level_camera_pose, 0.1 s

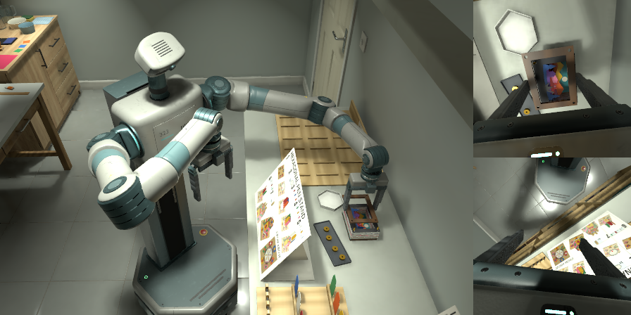R -98 891 861, 0 100 0, 71 0 71, 128. L 450 1130 964, -1 100 0, 100 1 2, 104. Base. Camera 1227, -2 67 75, 100 3 0
R475723465500600500571500571128 L612783491499600500600501502104 B500500500

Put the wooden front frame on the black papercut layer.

L615784481500600500600500502100
